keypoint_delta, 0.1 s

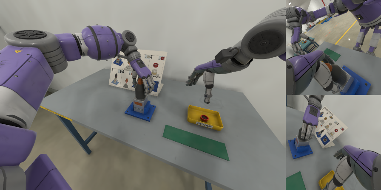R 212 208 311, 0 100 0, -14 0 99, 96, tips 15 -12 123, 21 106 124, 4 107 125, -13 107 121. L -10 256 400, -1 100 1, -71 -1 71, 66, tips 16 -7 124, 21 -87 125, 4 -87 126, -12 -87 121. Base. Camera 1225, 0 59 81, 100 0 0

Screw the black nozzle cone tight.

R500500500t500500500i500500500m500500499r500500500 L498500500477501466528499533t500500500i500501500m500500500r500500500 B500500500
